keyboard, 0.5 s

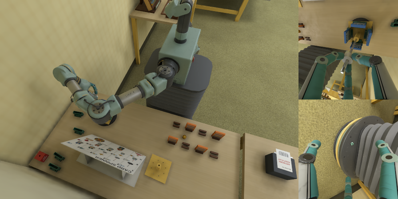R 367 1413 994, -5 87 -49, -68 -39 -62, 142, tips 0 -82 147, 71 41 147, -71 41 147. L -351 799 535, 32 94 6, -93 33 -18, 23, tips 0 18 145, 17 -10 146, -17 -10 146. Base. Camera 1820, -1 85 53, 100 1 0

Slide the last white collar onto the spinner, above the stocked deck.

L> a1 f74 i2 l8 x14 index 1 1 1 middle -1 -1 1
